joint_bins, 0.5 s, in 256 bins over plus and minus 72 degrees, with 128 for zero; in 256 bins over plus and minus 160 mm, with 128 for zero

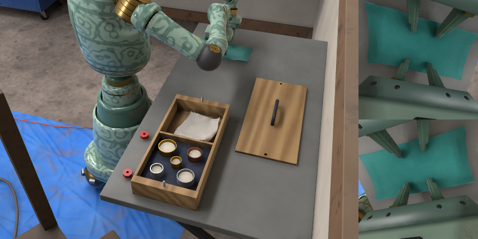R joints 65 39 -73 114 91 -98 46, 444 -111 23, 14 20 -97, 81 -58 -1, 45. L joints 76 5 -79 69 111 -102 -33, 493 -42 22, -15 -20 -97, -82 58 1, 45. Torso joints 312. Base. Camera -61 -1474 952, 17 71 -68, 97 -24 -1

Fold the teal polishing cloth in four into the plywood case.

126 127 128 126 126 130 126 81 126 127 128 126 126 130 125 80 128 128 128 128
